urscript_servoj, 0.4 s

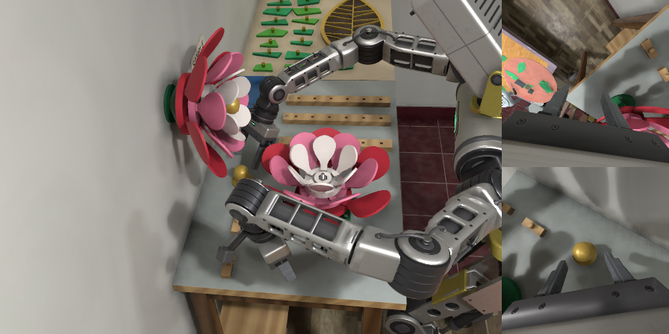R joints 93 15 -103 59 105 -49 -12, 631 -13 70, 32 42 -85, 79 -61 0, 68. L joints 131 62 -124 79 -62 106 52, 415 407 212, -19 -14 -97, 61 -79 0, 60. Torso joints 308. Base. Camera 209 1012 1086, 27 -67 -69, -95 -28 -10
servoj([1.6168, 0.2609, -1.7973, 1.0331, 1.8280, -0.8633, -0.2076]) # right
rq_move(96) # right
servoj([2.2936, 1.0869, -2.1674, 1.3786, -1.0853, 1.8483, 0.9089]) # left
rq_move(116) # left
set_torso([0.308])
set_base([0.000, 0.000, 0.0000])

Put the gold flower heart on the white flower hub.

servoj([1.6001, 0.2395, -1.7957, 1.0026, 1.8238, -0.8565, -0.2150]) # right
set_base([0.000, 0.000, -0.0002])
